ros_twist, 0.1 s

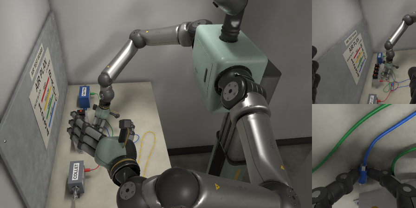R 578 -268 899, 24 -8 -97, 32 95 -1, 8, tips 0 -14 144, 23 94 137, 0 11 146, -23 94 137. L 510 359 1484, 28 -96 -10, -91 -23 -34, 126, tips 0 76 145, 23 -74 147, 0 -74 147, -23 -74 147. Base. Camera 472 839 1939, -15 -76 -63, -99 15 5

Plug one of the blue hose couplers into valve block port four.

right_twist: {linear: {x: -0.008, y: 0.002, z: 0.039}, angular: {x: 0.00, y: 0.00, z: 0.00}}
right_gripper: {position: 0.000}
right_thumb: {thumb_x: 0.000, thumb_y: 0.000, thumb_z: 0.000}
right_index: {index_x: 0.000, index_y: 0.000, index_z: 0.000}
right_middle: {middle_x: 0.000, middle_y: 0.000, middle_z: 0.000}
right_ring: {ring_x: 0.000, ring_y: 0.000, ring_z: 0.000}
left_twist: {linear: {x: 0.000, y: 0.000, z: 0.000}, angular: {x: 0.00, y: 0.00, z: 0.00}}
left_gripper: {position: 0.126}
left_thumb: {thumb_x: 0.000, thumb_y: 0.000, thumb_z: 0.000}
left_index: {index_x: 0.000, index_y: 0.000, index_z: 0.000}
left_middle: {middle_x: 0.000, middle_y: 0.000, middle_z: 0.000}
left_ring: {ring_x: 0.000, ring_y: 0.000, ring_z: 0.000}
cmd_vel: {linear: {x: 0.000, y: 0.000}, angular: {z: 0.00}}
